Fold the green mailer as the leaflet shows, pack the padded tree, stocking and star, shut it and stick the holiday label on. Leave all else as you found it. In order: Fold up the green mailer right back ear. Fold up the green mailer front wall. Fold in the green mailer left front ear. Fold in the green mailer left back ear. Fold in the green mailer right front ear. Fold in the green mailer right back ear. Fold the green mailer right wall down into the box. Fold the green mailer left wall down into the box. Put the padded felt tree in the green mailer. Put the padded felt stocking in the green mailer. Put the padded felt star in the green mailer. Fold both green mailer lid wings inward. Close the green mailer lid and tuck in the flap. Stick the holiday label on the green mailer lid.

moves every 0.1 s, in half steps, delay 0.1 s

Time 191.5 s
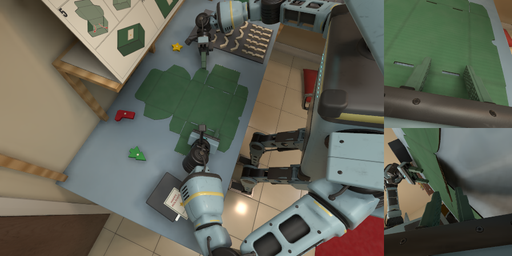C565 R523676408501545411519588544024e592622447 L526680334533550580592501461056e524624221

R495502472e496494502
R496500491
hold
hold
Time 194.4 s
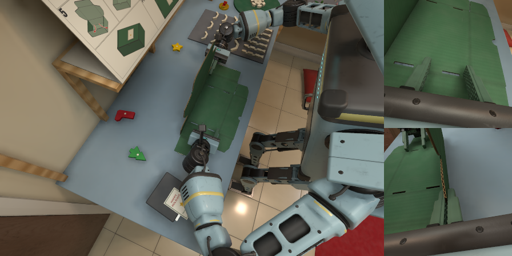C565 R529676402461538416408478532002e622632455 L526680334533550580592501461056e524624221

R508504494545474572500
R508504494548478569500
R508504492546484563500e532492508
R508506492541488556500
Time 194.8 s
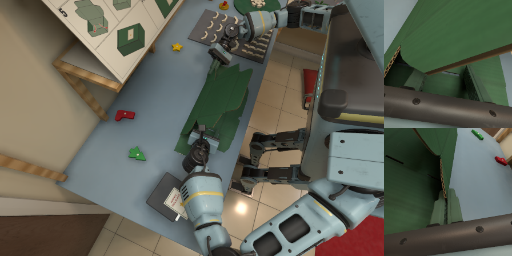C565 R531676401452543423433425500002e629632456 L526680334534550580592501461056e524624221

R508506492536492550500
R506506493531496543500
R501504493521498528500
R497502493506500510500
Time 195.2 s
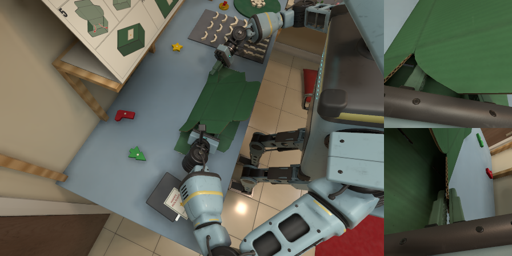C565 R532677401445544429452414484006e634632456 L526680334535550579591501460056e524624221

R491500495489504483500
R488498497472506460500
R487498499460510445500
R486498504454514437500
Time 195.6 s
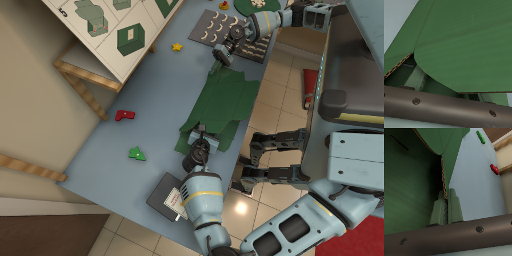C565 R531676402455544422426433505002e629632456 L526680334534550580592501461056e524624221

R486498504452518431500e461498495
R486500504453522429500e465496495
R488500503455528428500e473494498
R490500502458530426500
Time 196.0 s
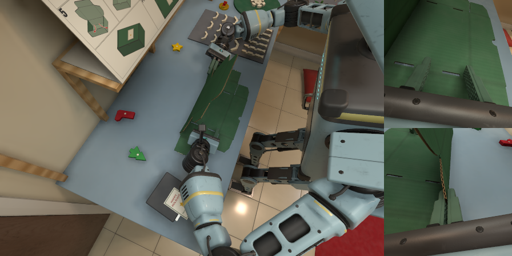C565 R529676403462539416408479532002e622631455 L526680334534550580592501461056e524624221

R489498500465530428500
R489498500471528436500
R491498499484518461500
R494498500492506486500
